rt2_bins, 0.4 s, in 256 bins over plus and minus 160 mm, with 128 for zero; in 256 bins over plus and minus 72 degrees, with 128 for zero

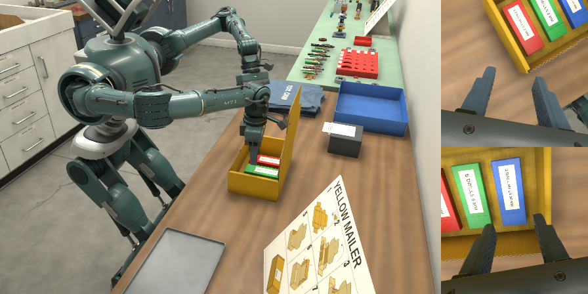R 525 -91 124, 3 3 -100, 12 -99 -2, 45. L 463 145 170, 29 -33 -90, -66 -75 6, 45. Base. Camera 737 -983 746, -29 79 -54, 94 34 0

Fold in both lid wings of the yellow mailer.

0 129 90 160 140 108 186 151 162 143 150 124 122 84 151 128 128 128
